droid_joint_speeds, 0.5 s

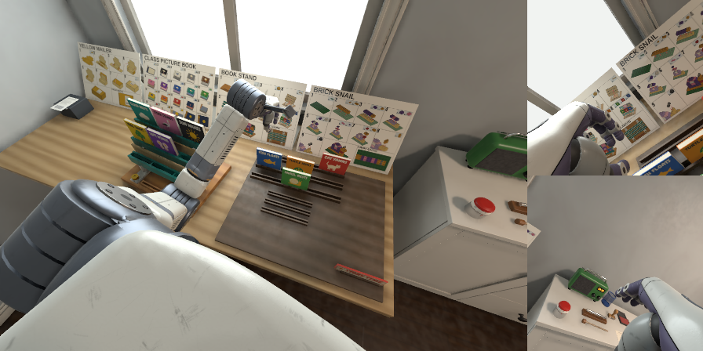R joints -29 65 30 130 36 -43 38, 501 -405 380, 53 0 -85, 85 0 53, 96, tips 15 -12 123, 21 106 124, 4 106 125, -13 107 122, -28 104 102. L joints 20 28 1 112 14 -86 20, 583 366 291, 17 5 -98, -95 -26 -18, 25, tips 14 -27 124, 24 -67 125, 6 -67 125, -10 -40 66, -21 -39 59. Torso joints 809. Base. Head 37 52. Camera 110 45 753, 49 36 -79, 60 -80 0

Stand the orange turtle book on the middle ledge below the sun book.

[0.00, 0.00, 0.00, 0.00, 0.00, 0.00, 0.00, 0.00, 0.000, 0.000, 0.000, 0.000, 0.000, 0.000, 0.000, 0.000, 0.000, 0.000, 0.000, 0.000, 0.000, 0.000, 0.000, 0.11, -0.35, -0.37, -0.48, -0.46, 0.35, 0.24, 0.74, 0.000, 0.000, 0.000, 0.000, 0.000, 0.000, 0.000, 0.000, 0.000, 0.000, 0.000, 0.000, 0.000, 0.000, 0.000, 0.000, 0.000, 0.000, 0.000, 0.00, 0.00]
